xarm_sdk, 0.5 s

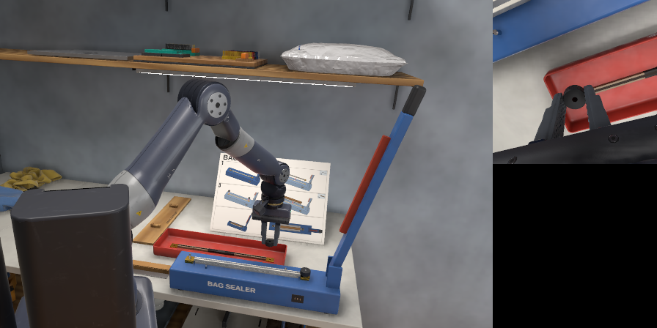R 278 -471 103, -1 0 -100, 52 86 -1, 26. Base. Camera -655 -75 685, 90 -30 -32, -30 -95 5
arm.set_servo_cartesian([278.2, -470.6, 102.8, -179.6, -0.3, 148.9])
arm.set_gripper_position(202)
base.move(0.0, 0.0, 0.0)

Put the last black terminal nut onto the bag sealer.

arm.set_servo_cartesian([276.5, -375.7, 133.5, -180.5, -0.4, 205.3])
arm.set_gripper_position(0)
base.move(0.1, 0.0, 0.0)
